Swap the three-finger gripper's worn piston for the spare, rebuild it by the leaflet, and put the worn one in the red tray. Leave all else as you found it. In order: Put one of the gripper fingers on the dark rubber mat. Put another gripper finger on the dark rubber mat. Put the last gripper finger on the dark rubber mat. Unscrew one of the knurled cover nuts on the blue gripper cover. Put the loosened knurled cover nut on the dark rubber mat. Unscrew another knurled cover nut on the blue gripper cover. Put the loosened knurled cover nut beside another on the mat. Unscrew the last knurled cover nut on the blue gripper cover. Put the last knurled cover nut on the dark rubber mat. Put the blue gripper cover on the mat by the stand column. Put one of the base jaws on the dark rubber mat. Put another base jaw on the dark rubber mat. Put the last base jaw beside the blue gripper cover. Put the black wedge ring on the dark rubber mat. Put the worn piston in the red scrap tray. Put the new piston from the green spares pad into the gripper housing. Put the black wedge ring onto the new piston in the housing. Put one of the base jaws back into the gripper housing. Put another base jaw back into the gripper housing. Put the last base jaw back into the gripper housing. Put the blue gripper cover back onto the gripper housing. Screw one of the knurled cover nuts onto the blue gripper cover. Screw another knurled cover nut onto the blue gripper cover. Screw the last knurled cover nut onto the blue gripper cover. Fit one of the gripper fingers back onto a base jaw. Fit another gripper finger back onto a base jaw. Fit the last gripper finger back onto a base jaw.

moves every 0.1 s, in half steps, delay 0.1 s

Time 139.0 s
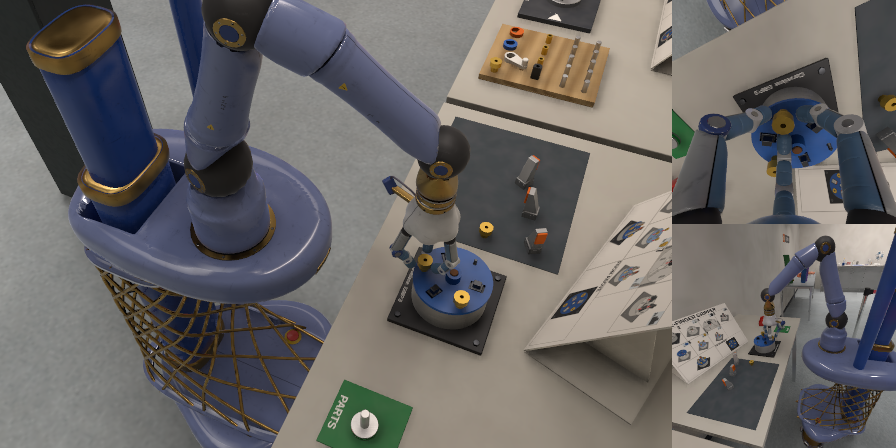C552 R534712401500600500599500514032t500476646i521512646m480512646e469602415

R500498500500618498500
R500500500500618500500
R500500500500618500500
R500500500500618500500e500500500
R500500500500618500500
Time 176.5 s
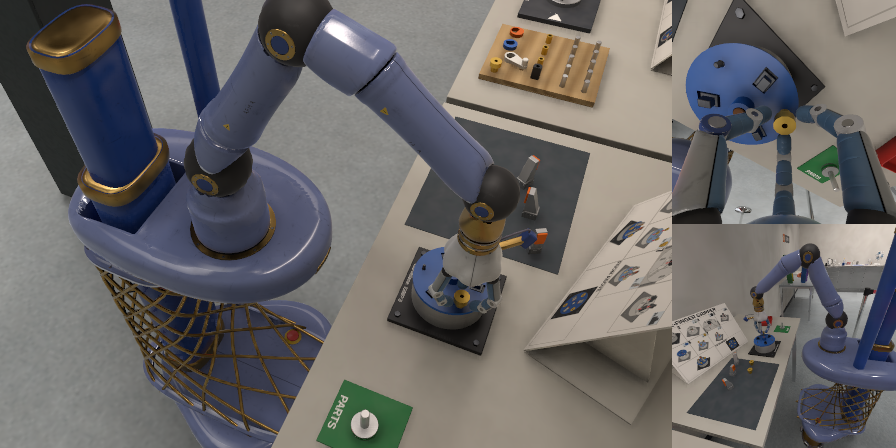C552 R547712383500600500460500408032t500476646i521512646m480512646e486608416

R500498500500618500500
R500500498500618500500
R500500500500616500500
R500500500500610500500
R500498500498568500500
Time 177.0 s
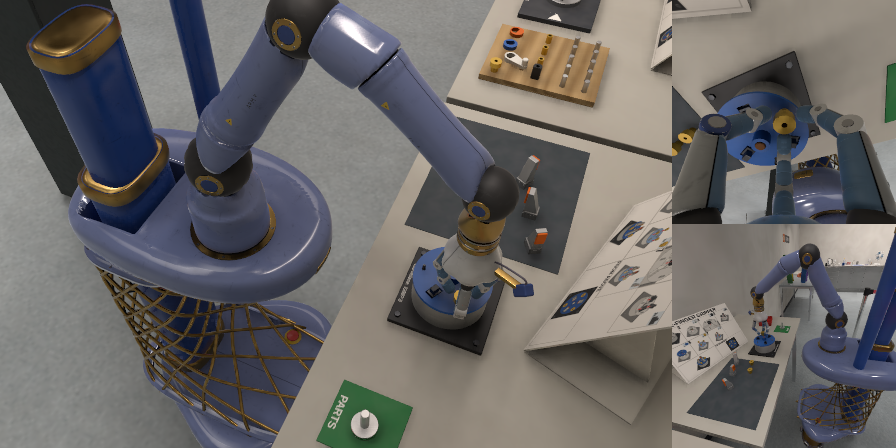C552 R547712383500600501401500484032t500476646i521512646m480512646e487608419

R500498500498524500500
hold
hold
R500500500500498500500t500505500i496498500m504498500
R500500500500496500500
R500500500500494500500i496498500m504498500
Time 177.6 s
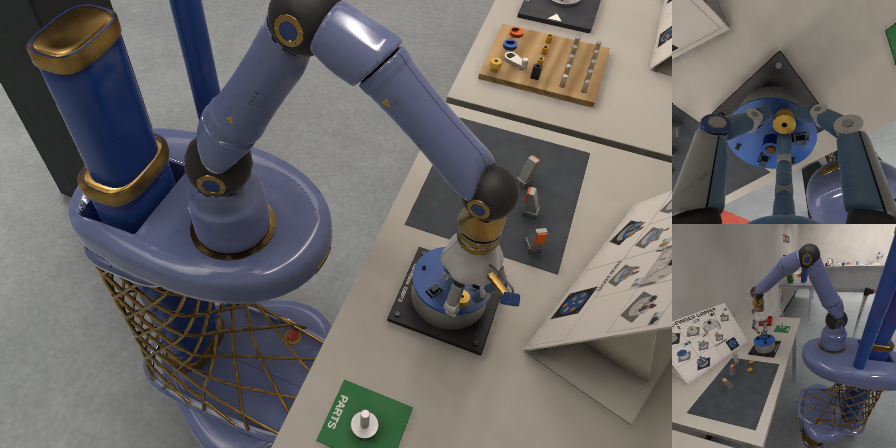C552 R547712383500600500400500504030t500477646i520512646m480512646e488608421

R500500500500492500500t500505500i496497500m504497500
R500500500500482500500i500499500m504497500
R500500500500464500500t500501500i499499500m501499500
R500500500500430500500t500505497i493495496m507497496
R498500500500400502500t500509495i486491493m513494493
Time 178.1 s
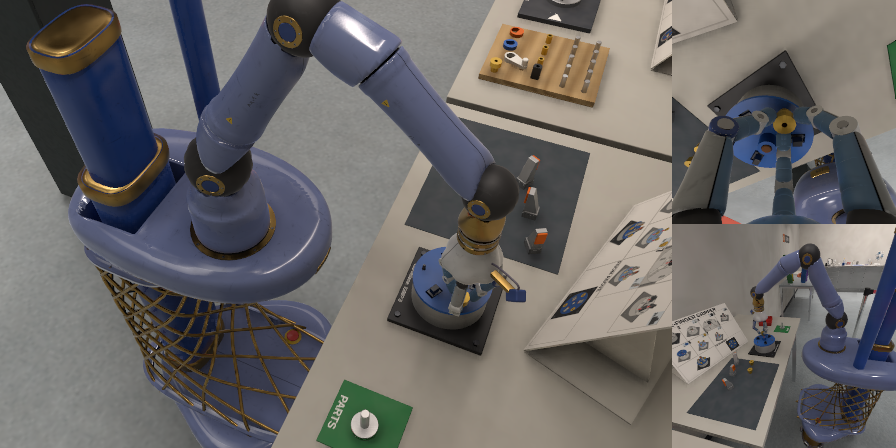C552 R548712383500600500401500488022t500482647i518511647m484509647e488608420

R498500500500386502500t500512494i484490491m516492491
R498498500502384500500t500512494i484491491m516492491
R498498500502382500500
R498498500500382500500
R500498500500384500500
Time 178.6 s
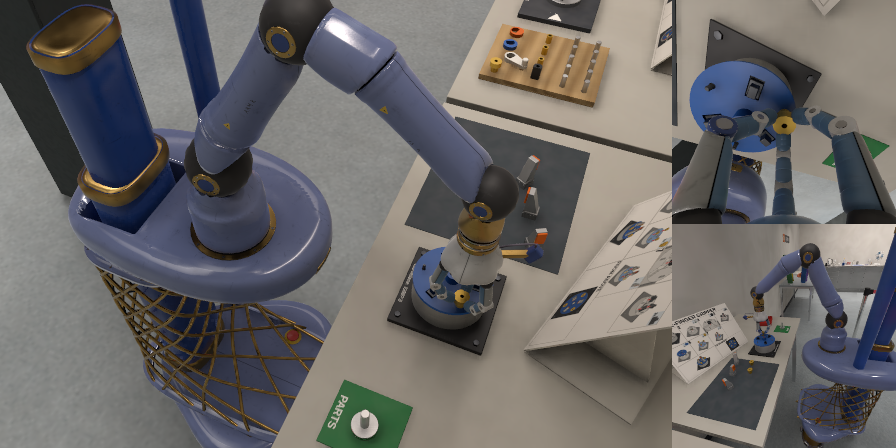C552 R547712383500600500471500404019t500483646i516509646m484508646e485607414

R500498500500384502500
R500498500500384502500
R500498500502382500500
R500498500502382500500
R500498500500384500500
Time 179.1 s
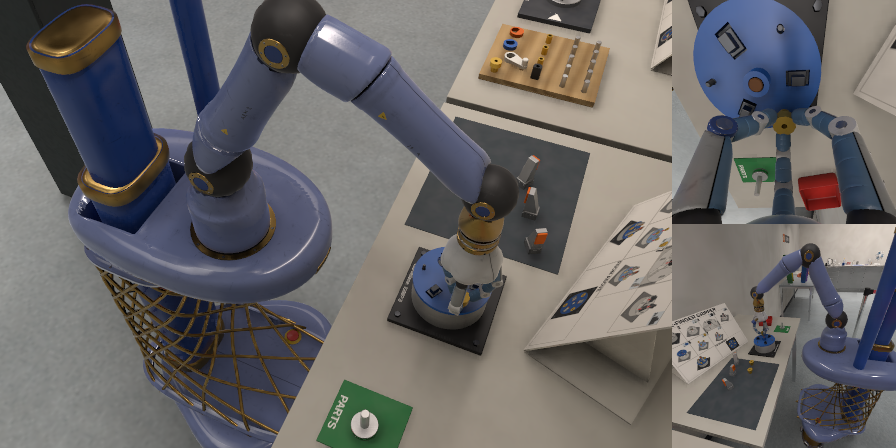C552 R547712383500600500565500424019t500483646i515509646m484508646e483607411

R500498502500384500500
R500498502500382500500m517493491
R500498500500382502500
R500498502500382502500
R502498502500382500500
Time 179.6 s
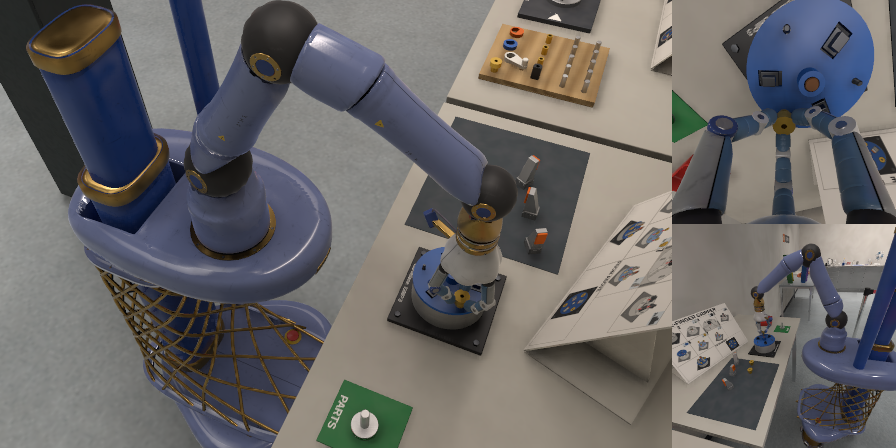C552 R547712383500600500597500525019t500483646i515509646m484508646e481608406

R502498502500382500500
R500498502500382500500
R500498502500384500500i486492493m518494491
R502498502500382500500
R502498502502382500500e489508470
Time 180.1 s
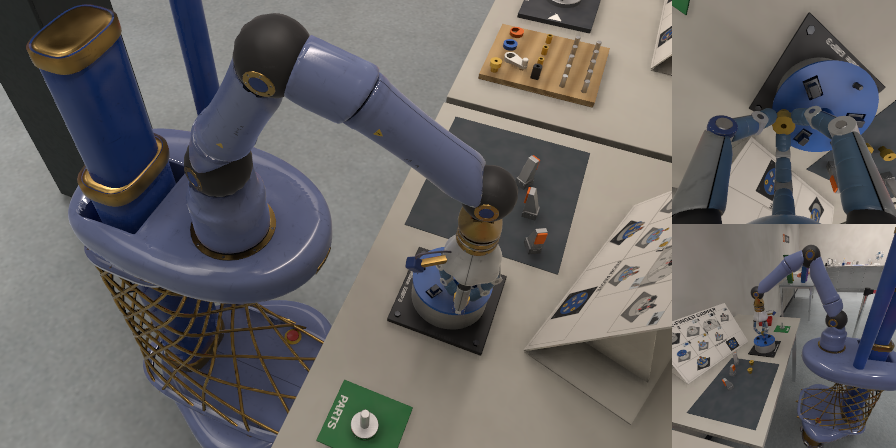C552 R547712383500600500510500600019t500482646i516509646m484508646e478609399

R500498504502384500500
R500498504500392500500
R500498504500432500500i484493492m516494492
R500498502500476500500
hold
